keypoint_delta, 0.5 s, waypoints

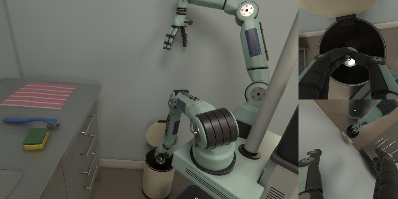R 192 237 1240, 0 100 0, -71 0 -71, 152, tips 0 -92 177, 15 90 178, -15 90 178. L 183 1059 1121, -9 92 37, 100 10 0, 6, tips 0 16 176, 15 -8 175, -15 -18 178. Camera 1442, 4 46 89, 100 -9 0

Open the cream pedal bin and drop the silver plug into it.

R500500500 L501481498504500501495499501t500503500i500496500m500497500
